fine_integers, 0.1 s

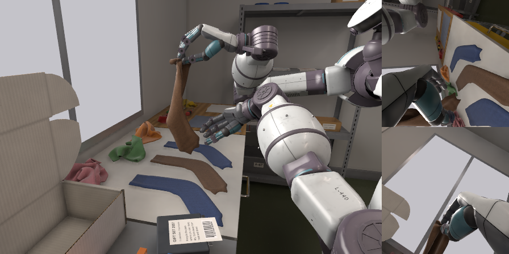R 738 116 1243, 78 8 -61, 61 6 79, 0, tips 22 51 151, 29 69 155, 6 65 152. L 654 108 980, 78 22 -59, -27 96 0, 64, tips 21 -16 153, 30 -100 155, 5 -100 154. Base. Camera 538 893 1273, 21 -93 -31, -97 -23 1
73781,11554,124268,16052,17753,8707,0,2185,5113,15140,2901,6938,15464,622,6525,15207,65385,10835,97964,-2949,21891,1561,6387,2111,-1589,15323,2983,-10002,15477,532,-10030,15446,0,0,0

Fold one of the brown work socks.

73824,11558,124260,16040,17756,8727,0,2436,7245,14241,2935,5208,14713,668,6209,15039,65894,9003,98044,-2729,21380,1449,6442,2125,-1536,15321,2981,-10023,15478,533,-10042,15445,9,1,0
